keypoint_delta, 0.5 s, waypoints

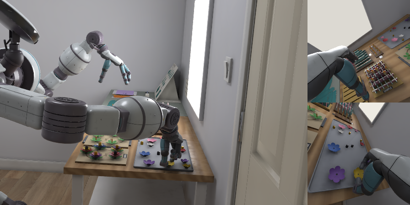R 98 526 1513, -1 100 0, 49 0 87, 20, tips 24 29 133, 25 85 135, 9 54 87. L -199 296 2175, 0 100 0, -100 0 2, 119, tips 21 14 152, 30 -130 154, 6 -130 154. Camera 538, 1 18 98, 100 -7 0

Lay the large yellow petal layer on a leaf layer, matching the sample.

R472458523502500505498500497t500501500i500499500m500500499 L500500500501500500501500500
